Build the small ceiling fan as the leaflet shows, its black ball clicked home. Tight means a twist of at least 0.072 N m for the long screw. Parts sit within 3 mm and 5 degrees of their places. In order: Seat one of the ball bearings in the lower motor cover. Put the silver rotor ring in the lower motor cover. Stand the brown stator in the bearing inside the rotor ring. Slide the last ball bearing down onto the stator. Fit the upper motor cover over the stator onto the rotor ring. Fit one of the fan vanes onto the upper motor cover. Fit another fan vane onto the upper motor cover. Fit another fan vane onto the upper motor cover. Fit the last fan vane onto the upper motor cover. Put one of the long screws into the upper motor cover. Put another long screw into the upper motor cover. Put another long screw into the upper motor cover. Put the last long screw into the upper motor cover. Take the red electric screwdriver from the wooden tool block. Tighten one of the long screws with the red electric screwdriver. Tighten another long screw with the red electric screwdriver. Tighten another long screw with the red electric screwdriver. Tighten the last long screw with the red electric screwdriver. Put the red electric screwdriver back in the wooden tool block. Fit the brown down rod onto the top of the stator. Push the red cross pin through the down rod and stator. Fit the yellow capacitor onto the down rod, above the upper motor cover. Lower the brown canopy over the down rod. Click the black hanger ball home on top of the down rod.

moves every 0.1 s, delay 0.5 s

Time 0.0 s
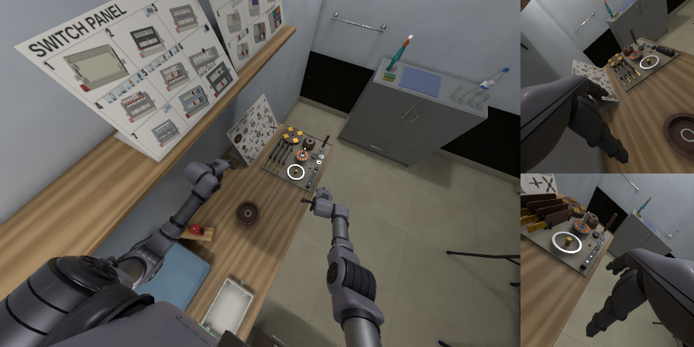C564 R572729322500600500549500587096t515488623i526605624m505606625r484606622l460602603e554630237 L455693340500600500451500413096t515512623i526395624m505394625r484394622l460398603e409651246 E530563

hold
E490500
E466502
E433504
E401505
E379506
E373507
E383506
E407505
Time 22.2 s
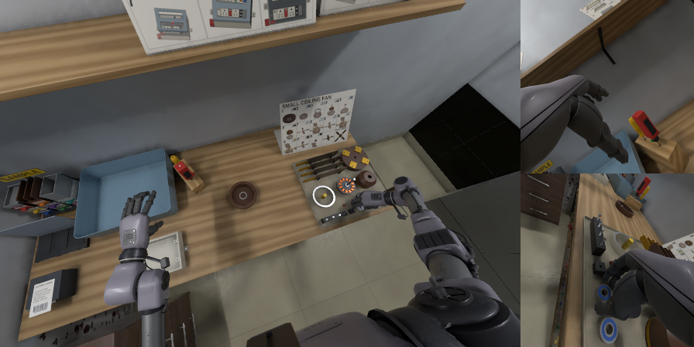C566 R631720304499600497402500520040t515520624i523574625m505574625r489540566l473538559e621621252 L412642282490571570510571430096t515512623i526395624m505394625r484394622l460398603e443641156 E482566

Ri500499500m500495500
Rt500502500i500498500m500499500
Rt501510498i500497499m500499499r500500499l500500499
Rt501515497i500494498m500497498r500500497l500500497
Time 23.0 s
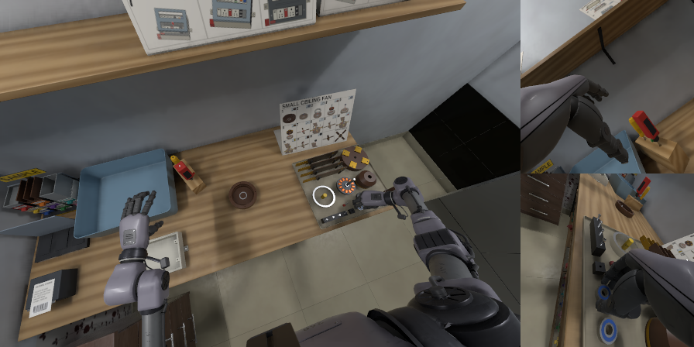C566 R631720304499600497402500520027t515523625i522566626m505565626r489540566l473538559e621621252 L412642282490571570510571430096t515512623i526395624m505394625r484394622l460398603e443641156 E482566

Rr500500497l500500498
R500499500i499491497r500501497l500500498
R501490500500501500500
R501478501r500501497l500501498
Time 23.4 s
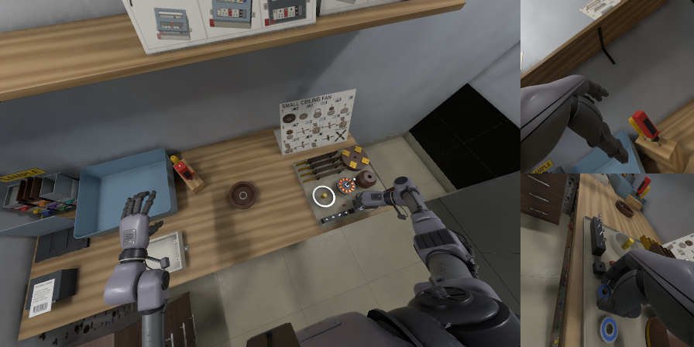C566 R631720304500600497402500520024t514527624i522566626m505565625r489540563l473538557e621621252 L412642282490571570510571430096t515512623i526395624m505394625r484394622l460398603e443641156 E482566

R502468500
R500463500
R499468500t503515497r500501499l500501499
R499476500
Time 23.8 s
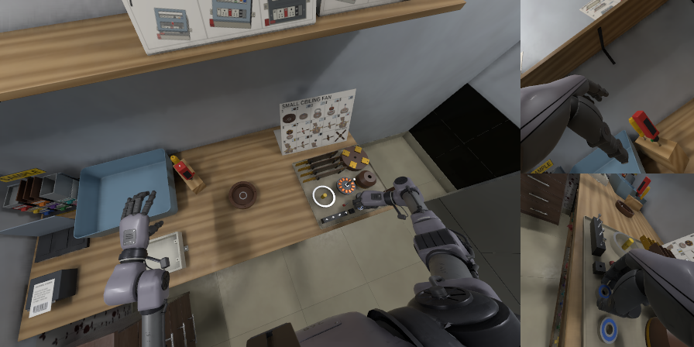C566 R631720304500600497402500520024t514527624i522566626m505565625r488541559l473538554e621621252 L412642282490571570510571430096t515512623i526395624m505394625r484394622l460398603e443641156 E482566

R499488500
hold
hold
R500500500
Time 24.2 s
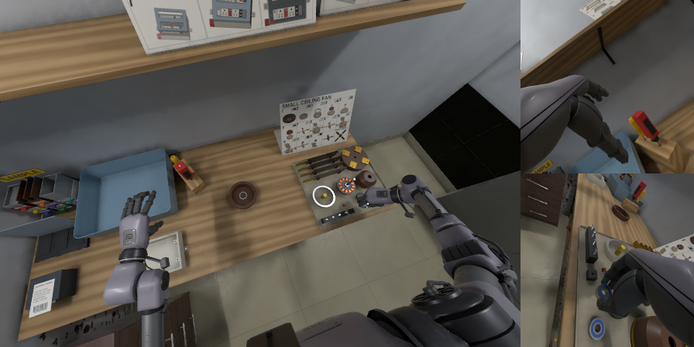C566 R631708304500600497402501521024t514526624i522565625m505565625r488542556l473539552e632612244 L412642282490571570510571430096t515512623i526395624m505394625r484394622l460398603e442641156 E482566

B500501500
B497507503
B491517508
B483529514
